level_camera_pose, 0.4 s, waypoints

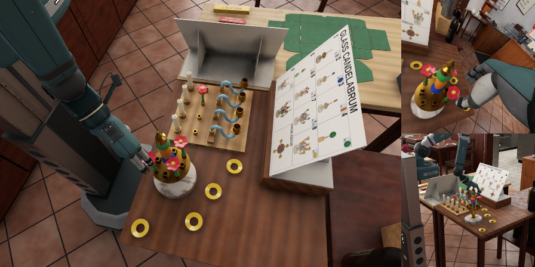R -176 534 264, 11 99 9, 62 0 -78, 53, tips 15 13 124, 21 81 126, 4 81 125. Base. Camera 799, -4 86 52, 100 5 0
R456633316511599509562500422053t500500500i500500500m500500500 B500500500

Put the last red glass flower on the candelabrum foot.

R468620325507600500583494444054t500499500i500501500
